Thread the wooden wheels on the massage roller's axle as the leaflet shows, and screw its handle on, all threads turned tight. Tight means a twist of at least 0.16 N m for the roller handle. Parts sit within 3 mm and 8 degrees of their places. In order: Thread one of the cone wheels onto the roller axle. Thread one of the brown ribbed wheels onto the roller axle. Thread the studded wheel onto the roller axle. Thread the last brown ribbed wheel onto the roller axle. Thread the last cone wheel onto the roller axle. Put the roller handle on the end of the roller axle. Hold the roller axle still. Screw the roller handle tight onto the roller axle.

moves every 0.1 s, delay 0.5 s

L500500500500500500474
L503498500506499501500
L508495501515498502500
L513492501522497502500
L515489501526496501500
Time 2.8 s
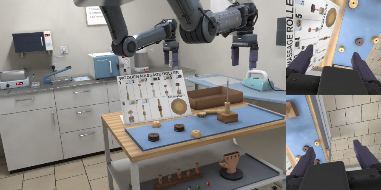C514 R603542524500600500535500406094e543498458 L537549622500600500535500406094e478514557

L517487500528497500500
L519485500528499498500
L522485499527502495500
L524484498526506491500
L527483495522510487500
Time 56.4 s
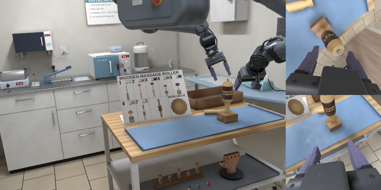C514 R611569542497571570600500504068e624508418 L604568600534591478585460467067e508490624

L493531514486468501500e489550452
L492533516486467501500e493542451
L493534516486467500500e497534453
L493536516486467501500e501527457
L494537516487466501500e505521461
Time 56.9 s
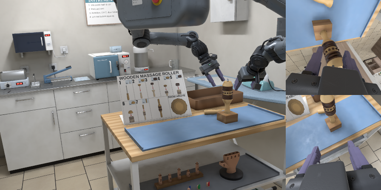C514 R611569543497571570600500504068e623508418 L601578608546586479587461530050e496511614

L494538517487466501500e508515464
L494535515488470500500e511511469
L496529513490475500500e514508474
L498519509494483501500e512505481
L501507504498492500500
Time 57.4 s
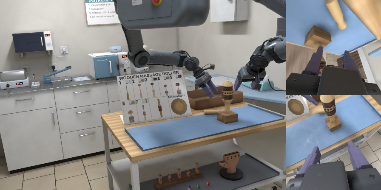C514 R611569542497571570600500504068e624508418 L596597616555583487551479583050e493532589

hold
hold
hold
hold
hold
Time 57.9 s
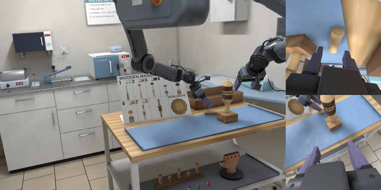C514 R611569542497571570600500504068e623508418 L593614623557582498504500600050e498537574

L502499500
hold
hold
hold
L504511500500500500496
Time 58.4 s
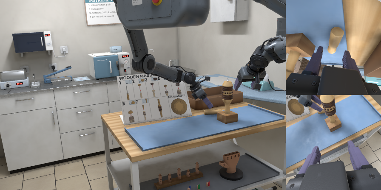C514 R611569542497571570600500504068e624508418 L593614624557582499502500600050e498538573

L508522500e518495502
L508523500500501500500e522495501
L506520499e519495502
L503512500
hold
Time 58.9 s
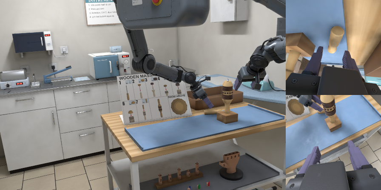C514 R611569542497571570600500504068e624508418 L594615624557582499502500600050e499538573

hold
L499500500500500500474
hold
hold
hold
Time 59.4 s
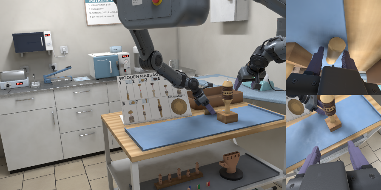C514 R611569542497571570600500504068e623508418 L597624624557582498503500600046e508535575

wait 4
L500501500
hold
hold
R495500509500504500500 L500486500e497505486
R489500518500508500500 L499470498503502501500e496509473
R483500526501511500500 L496461494510509504500e490510469
R482500529500512500500 L495458489517517507500e480510477
R483500525500510500500 L494458484524524509500e469509489
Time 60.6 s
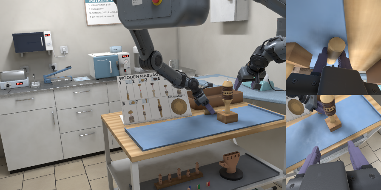C514 R611569542497571570600500504068e623508418 L597624624558582498503500600029e507535575

R488499518500508500500 L494458481529529511500e462506502
R494501508500505500500 L495459477530531511500e460501515
R499500503 L496459477530531511500e461496528
L496459478530531511500e466489541
L497458479530530511500e475481552
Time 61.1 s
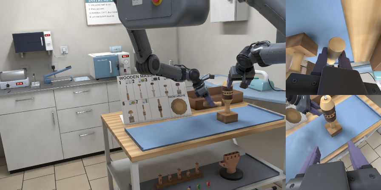C514 R606569551506571570600500492068e616520426 L596611622554584502512490599029e502539564

L499459480530530512500e486473560
L501461481529530512500e500465564
L504463482529530511500e513459563
L508464483529530511500e525454557
L514468483529529511500e537453547
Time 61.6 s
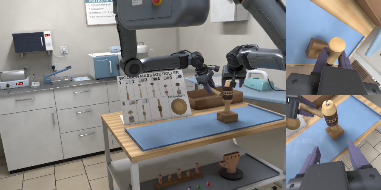C514 R602569558513571569598500482068e612525431 L592585610544586526569449552029e481538575

L520470484530530511500
L526474486529529511500
L529478489527527510500
L528492497518519507500
L524503508508508504500
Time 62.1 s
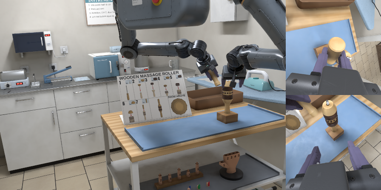C514 R602569558513571570598500482068e612525431 L592566600547576545588455484029e484518609

L514505509503502502500
L505502503501501500500
hold
hold
hold
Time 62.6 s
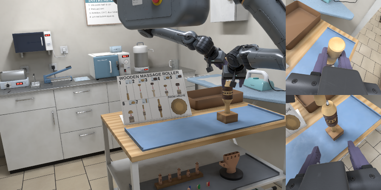C514 R602569558513571570598500482068e612525431 L606553592562558553566497425029e508494622

hold
L499501501
L499503501500499500500
L499504501
L500505500
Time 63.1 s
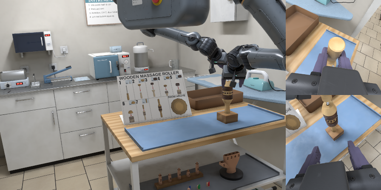C514 R602569558513571570598500482068e612525431 L610554595562557553565500424029e510494621

L500504501
L500504500
L500504500
L500504500
hold
L500501500
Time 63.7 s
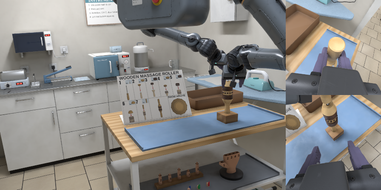C514 R602569558513571570598500482068e612525431 L609556595562557554565500424029e511494621

hold
hold
L500500500500500500525
hold
hold
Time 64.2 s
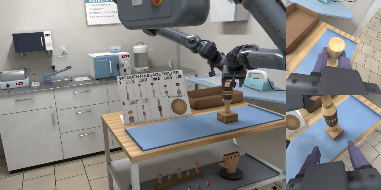C514 R602569558513571570598500482068e612525431 L609558595562557554565500424029e512493621

hold
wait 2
L494500495
L482500484
L476501478498503499500
L479502479494508499500e496478511
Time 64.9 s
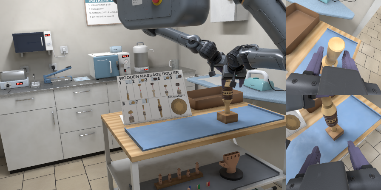C514 R602569558513571570598500482068e612525431 L609558595562558554565500424054e512493621

L487501487491512499500e491474513
L494501494490515499500e488471514
R500500500500500500486 L500502498490515496500e487474512
L502501499491515493500e480487509
R500499501498496497500 L503502501495512489500e478506504
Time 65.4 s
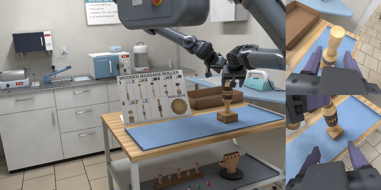C514 R602569558513571570598500482068e612525431 L603558589563558552564499423054e512490622

R500496504496489491500 L503505504501508486500e483524497
R501492507494480484500 L502515506505503488500e489537490
R502489510491472478500 L501534506507499493500e491549482
R503487512489466474500 L501549504507497497500e492556475
R502486513488464472500 L499554504507496499500e496553470
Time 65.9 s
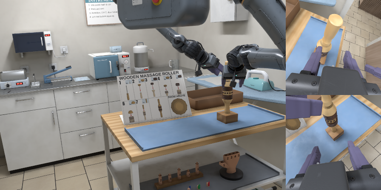C514 R602569558513571570598500482068e612525431 L600559585577560523541481411054e506478629

R502485513489463473500 L499556504508496500500e500548468
R502485513489462474500 L498557503508496501500e507542466
R503486512488462474500 L499555502508496501500e513536465
R502485513489462476500 L501553503507496501500e515532462
R501486512489462478500e522466546 L506546506506496501500e516527463
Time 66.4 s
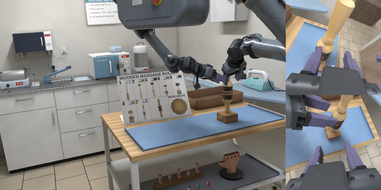C514 R603564562509576564592468525054e622522442 L601572588586545522534482408054e499498622

R501487511490463479500e528451543 L516532509504497501500
R503487512490463480500e527442541 L525518514503498501500
R502487512490460482500e522435538 L526508515
R502487512490458483500e516431535 L520502511500499501460
R503489512490458483500e506441533 L511500505499500501460
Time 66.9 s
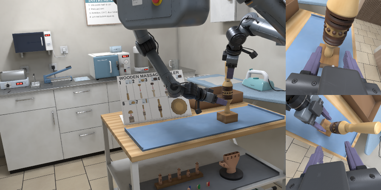C514 R604556569507585552528448580054e633514468 L601602590584541535540495408054e503520603

R503490512490458484500e499453529 L503500501499500501460
R501492512491457486500e495462525
R502493512491457488500
R502494512491458489500 L500500500500500500460
R501494512492457490500
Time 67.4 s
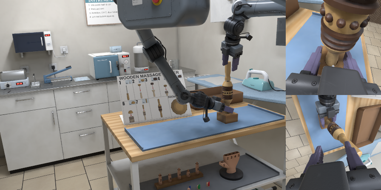C514 R605550575506591541455466582054e646482490 L611612596583540539543500410054e512525592

R501495512492455491500
R502495512492455492500
R502494512493454493500
R502494512493453494500e482473521
R502495512493453496500e478469522
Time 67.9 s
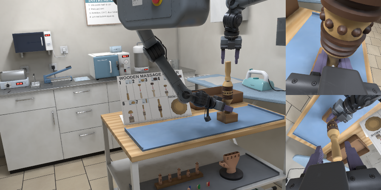C514 R607545582503596526401499516054e643463504 L613612596582541539543500410029e512525593

R502494513493454497500
R502495511493455497500
R502499510494460497500
R502513507496473498500
R501525503498486499500
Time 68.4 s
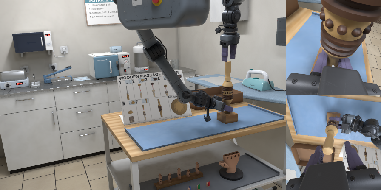C514 R608542588500599513425509434054e635452515 L613612596582541539543500410029e513525592

R500528500499495500500
R500522500500499500500
R499512500
hold
R501500500
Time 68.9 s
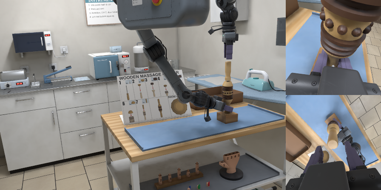C514 R609542594500600501491501400054e622445526 L613612596582541539543500410029e512525593

hold
hold
R501500500500500500484
R501500501500500500468
R501500501
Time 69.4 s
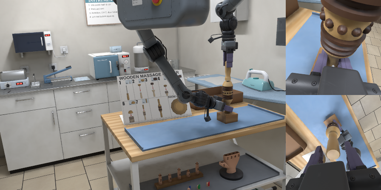C514 R609552594500600500496500400054e621451528 L613612596582541539543500410029e512525593

hold
hold
hold
hold
R500500500500504500500
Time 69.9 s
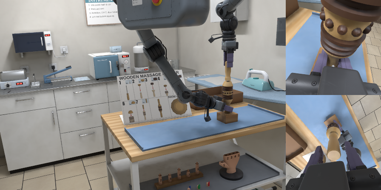C514 R609552595500600500496500400049e621451528 L613612596582541539543500410029e512525593

R500500500500522500490
R500500500500541500500
R500500500500550500500
R500500500500552500500
R500500500500552500500e503506500
R500500500500552500500e501498501
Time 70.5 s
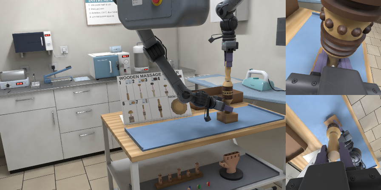C514 R609552595500600500493500400029e621451528 L613612596582541539543500410029e512525593

R500500500500552500500e501499501
R500500500500552500500e501501500
R500500500500552500500e502500501
R500500500500552500500e500499500
R500500500500551500500e500499500
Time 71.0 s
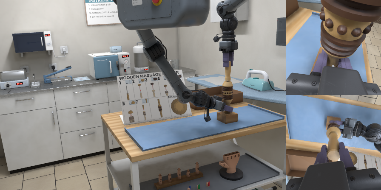C514 R609552595500600500424500435029e623457527 L613612596582541539543500410029e512525593

R500500500500552500500e500498500
R500500500500552500500
R500500500500552500500e502501500
R501500500500552500500e500497500
R500500500500552500500e501500500
